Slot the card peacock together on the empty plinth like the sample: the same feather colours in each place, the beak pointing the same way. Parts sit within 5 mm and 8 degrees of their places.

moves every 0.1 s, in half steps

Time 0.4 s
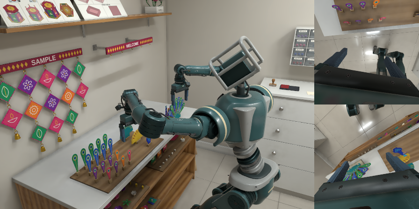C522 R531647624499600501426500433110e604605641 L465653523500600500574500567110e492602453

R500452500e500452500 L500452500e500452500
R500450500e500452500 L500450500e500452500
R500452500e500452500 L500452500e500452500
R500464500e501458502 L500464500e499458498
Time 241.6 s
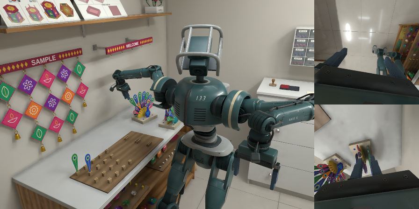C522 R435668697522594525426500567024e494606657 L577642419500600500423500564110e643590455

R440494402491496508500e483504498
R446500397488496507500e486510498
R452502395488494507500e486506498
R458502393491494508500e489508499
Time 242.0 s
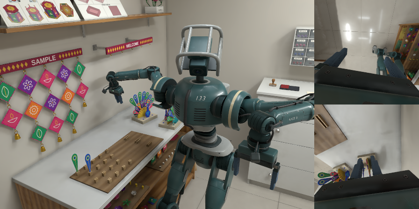C522 R424667675516597518423501564024e491608657 L577642419500600500423500564110e643590455

R464504391491496508500e483508498
R467506391488496507500e480514498
R470506389488496507500e480516498
R474506390489496506500e476514496
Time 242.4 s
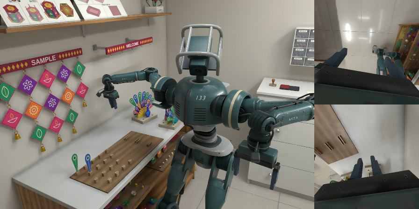C522 R417668652510599511422501562024e487610656 L577642419500600500423500564110e643589455

R477508388489496506500e472510494
R480510388489496506500e475512494
R481508387489496509500e468514492
R484510387491496508500e463510489
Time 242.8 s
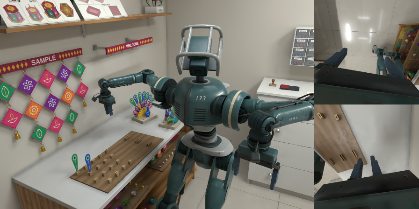C522 R413670628505600505420501560024e481613655 L577642419500600500423500564110e643590455

R484510387489496506500e460512488
R484510387489494506500
R484508387489494509500
R487510388491496508500
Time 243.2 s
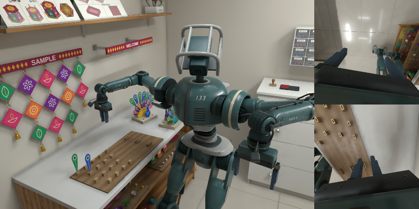C522 R410672604500600498417501556024e472614652 L577642419500600500423500564110e643590455

R486508386489496506500e442506472
R484508387489496506500e438508468
R484508387489496506500e438506465
R486506386491496508500e438502458
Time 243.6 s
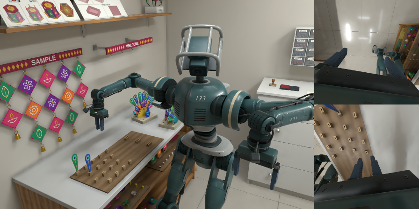C522 R407673583497600492416501554024e459615645 L577642419500600500423500564110e643590455

R486506386491496508500e438500452
R484506387489496506500e439500446
R484506387489496506500e441502442
R484506387491496508500
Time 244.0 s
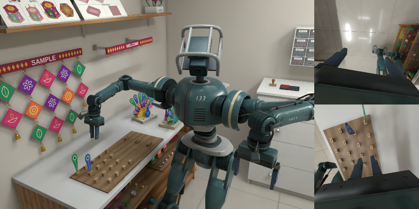C522 R404674556492598484414501551024e446615633 L577642419500600500423500564110e643590455

R484504387491496508500
R485502392489496506500
R487504403489496506500
R492516432
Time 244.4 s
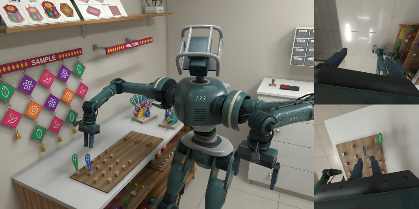C522 R401675535488597478413501549024e435616619 L577642419500600500423500564110e643590455

R497524464497498503500
R498518488
R499506498498500501500
hold
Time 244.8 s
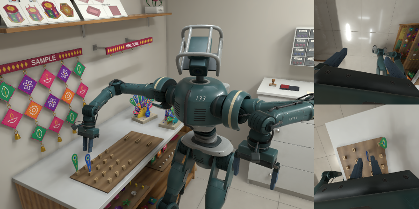C522 R401678532487596477413500549024e434617615 L577642419500600500423500564110e643590455

hold
hold
R502520499
R500538497
R500544497
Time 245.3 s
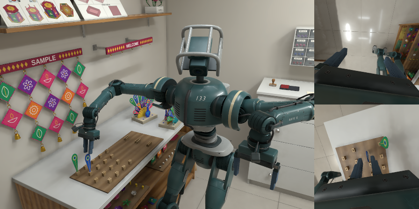C522 R401682532487596477413500549024e433618615 L577642419500600500423500564110e643590455

R499536498501500502500e494498492
R500528500
R500518500
R500512500
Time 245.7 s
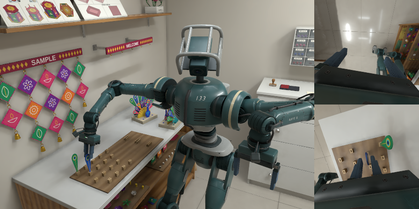C522 R401688532486596477413499549024e433618614 L577642419500600500423500564110e643590455

R500506500
hold
hold
R500500500500500500476
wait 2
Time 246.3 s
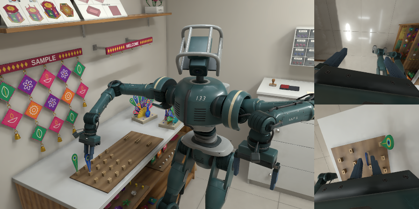C522 R401689532486596478413499549024e433618613 L577642419500600500423500564110e643590455

hold
hold
hold
hold
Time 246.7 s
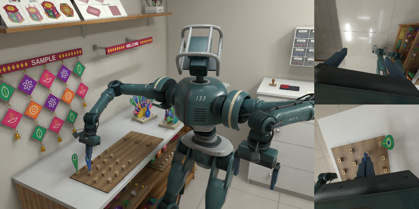C522 R401689532486596478413499549002e433618613 L577642419500600500423500564110e643590455

hold
hold
hold
R500476500
R500450503
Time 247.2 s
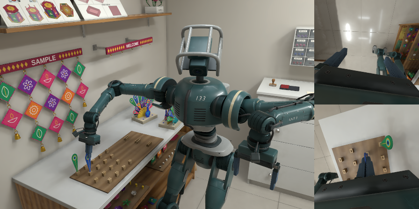C522 R401688532487597478413499549001e433618614 L577642419500600500423500564110e643590455

R503438516502500499500
R508444535505502496500
R515462567509504492500
R519478597512504490500
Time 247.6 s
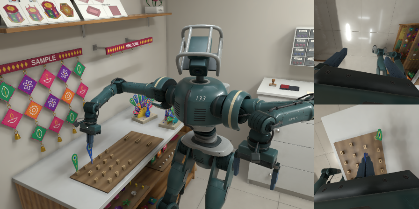C522 R403676542490598482414500550001e436616620 L577642419500600500423500564110e643590455

R523490615514504489500
R523494618515504490500
R523496618515504490500
R524496616514504489500
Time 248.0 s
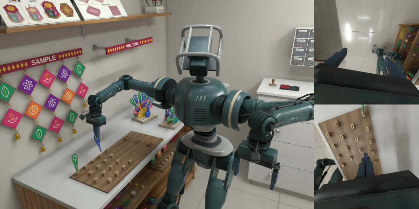C522 R407675563495599491415501552001e447615634 L577642419500600500423500564110e643590455

R524498616512504490500e559500558
R521500616514504492500e561502551
R524500616514504492500e562502545
R524502616514504489500e561498541
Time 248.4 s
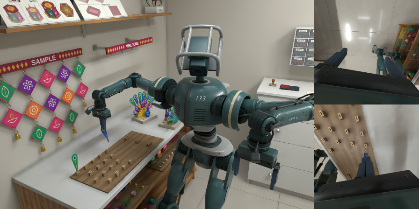C522 R413675591503600501417502555001e460615645 L577642419500600500423500564110e643590455

R523502618512504490500e560494534
R521502616514504492500e562490532
R523502618514504492500e557492526
R521502616514504492500e553490522
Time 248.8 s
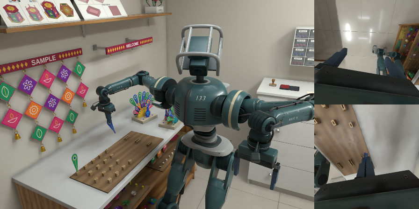C522 R417675616510599510418502558001e473614652 L577642419500600500423500564110e643590455

R523502618512504490500e551486518
R524502616512504490500e541486513
R524502616514504492500e536486510
R521502616514504492500e532486508
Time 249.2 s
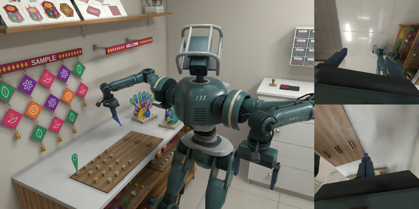C522 R422676640517597518420502560001e482611655 L577642419500600500423500564110e643590455

R523500618515506490500e528486506
R523498618515506490500e521484504
R524500616515504490500e511484501
R523498615516504487500e507486499
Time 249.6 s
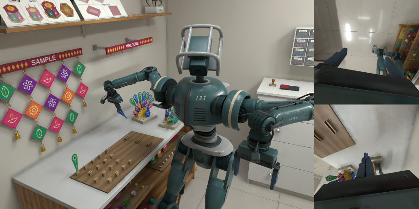C522 R426676662523594526422502563001e487608656 L577642419500600500423500564110e643590455

R524496616516504487500e499490498
R524496616517506489500e493492498
R524496614518506488500e489494496
R523496605518504488500e481496495
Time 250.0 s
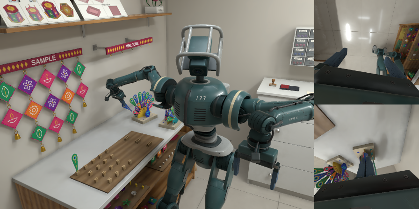C522 R432675687533587536425501567001e486606656 L577642419500600500423500564110e643590455

R521504578512502493500e486502498
R519514549507502497500e500508500
R512512521
hold
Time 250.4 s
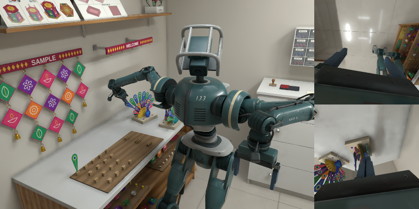C522 R436677699537584540426500568001e484607655 L577642419500600500423500564110e643590455

R500500500
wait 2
R500502500
R501502504
R502504506
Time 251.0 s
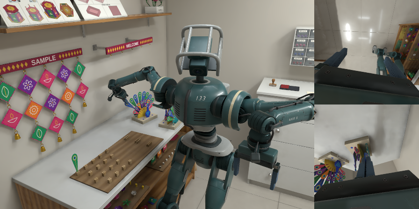C522 R436677699537584541426500568001e484607656 L577642419500600500423500564110e643590455

R505506506
R505508506
R506508508
R505508506
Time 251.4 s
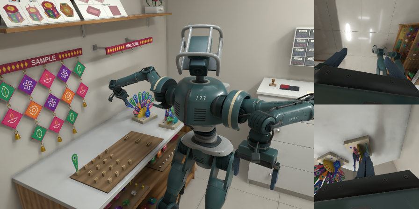C522 R437679700537584541426500568001e485608656 L577642419500600500423500564110e643590455

R508508507
R508508507
R505508506
R505508506
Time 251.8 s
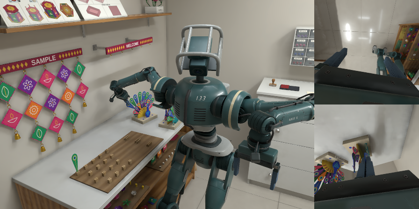C522 R438680702537584541426500568001e485608656 L577642419500600500423500564110e643590455

R505508506
R507506505
R504506505
R503504503498500501523
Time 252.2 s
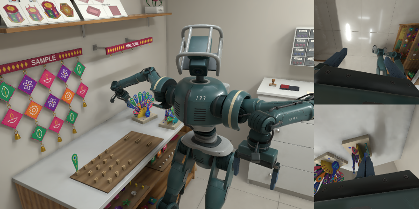C522 R439682703537584541426500568001e486609656 L577642419500600500423500564110e643590455

hold
hold
hold
R500500500
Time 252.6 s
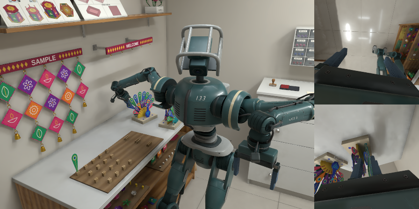C522 R439682703537584540426500568023e486609656 L577642419500600500423500564110e643590455

hold
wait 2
R486484483
R468472464497500503500
R449472436489496509500e490492498
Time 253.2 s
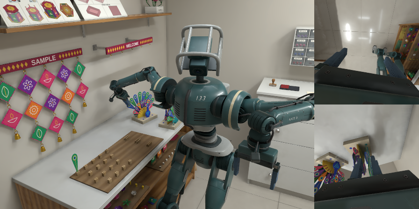C522 R436679700536585540426500568024e485608656 L577642419500600500423500564110e643590455

R438482416480494513500e496502498
R437490402477494516500e494510499
R440494397477494516500e494512499
R447496392477494516500e494510499
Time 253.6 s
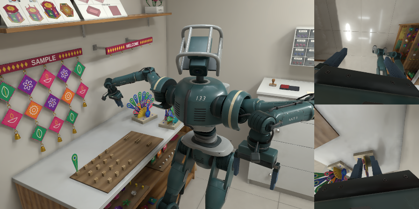C522 R424676680525593528423501564024e484609655 L577642419500600500423500564110e643590455

R451496391478494515500e492514499
R454498388480494513500e488516497
R458498387483494514500e485514497
R463496386484496513500e481514495
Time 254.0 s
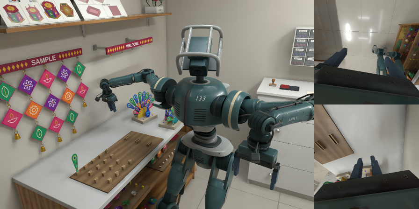C522 R414676657514598515420502560024e481612655 L577642419500600500423500564110e643590455

R467496388483496511500e481514495
R467498385485496510500e473516491
R468498387485496510500
R471498384486496508500
